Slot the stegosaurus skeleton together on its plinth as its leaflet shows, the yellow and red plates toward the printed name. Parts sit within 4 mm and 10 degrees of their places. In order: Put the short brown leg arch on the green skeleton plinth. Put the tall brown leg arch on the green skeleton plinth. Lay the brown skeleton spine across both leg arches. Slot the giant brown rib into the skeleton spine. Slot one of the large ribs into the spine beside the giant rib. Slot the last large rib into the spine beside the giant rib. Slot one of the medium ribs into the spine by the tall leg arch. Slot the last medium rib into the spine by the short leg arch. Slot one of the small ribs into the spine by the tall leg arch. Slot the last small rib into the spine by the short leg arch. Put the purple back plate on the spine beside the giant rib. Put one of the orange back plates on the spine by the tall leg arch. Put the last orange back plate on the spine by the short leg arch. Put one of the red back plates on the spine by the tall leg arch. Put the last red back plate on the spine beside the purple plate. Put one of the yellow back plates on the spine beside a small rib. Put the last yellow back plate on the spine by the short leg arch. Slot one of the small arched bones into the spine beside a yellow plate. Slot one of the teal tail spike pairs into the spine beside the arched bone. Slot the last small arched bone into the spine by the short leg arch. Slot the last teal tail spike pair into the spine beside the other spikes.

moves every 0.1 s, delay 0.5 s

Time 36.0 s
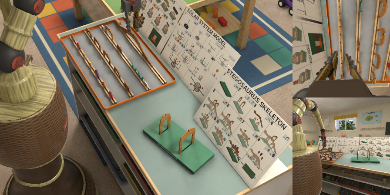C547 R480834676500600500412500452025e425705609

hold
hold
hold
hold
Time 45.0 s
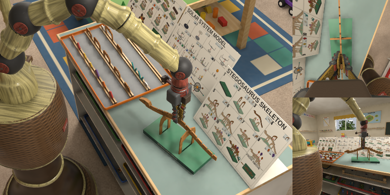C547 R530823514500600500428500431005e447690526

R499501500
hold
hold
hold
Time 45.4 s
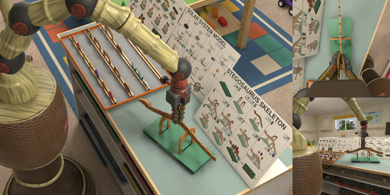C547 R529823514500600500428500431005e447690525

R499500499
R499501499
R499502499
hold
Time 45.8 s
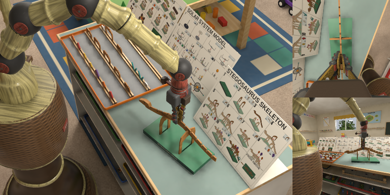C547 R529824514500600500428500431005e447690526

hold
hold
R499499499500500500512
hold
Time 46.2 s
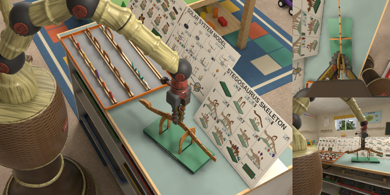C547 R530825514500600500428500431005e447691525

hold
hold
hold
hold
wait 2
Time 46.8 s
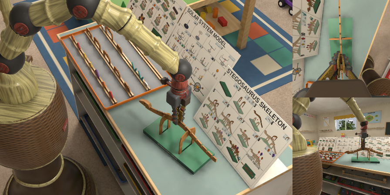C547 R530825514500600500428500431006e448691525

R498490500
R498480500
R498468501
R497463504500499500540
R493470513500497500540
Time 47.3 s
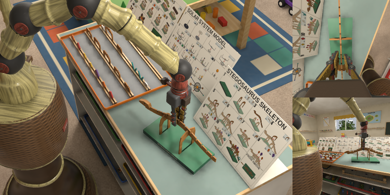C547 R530825514500600500428500431018e448691525

R488483523500495500540
R483496536500492501540
R479501546500491501540
R476504551500490500540
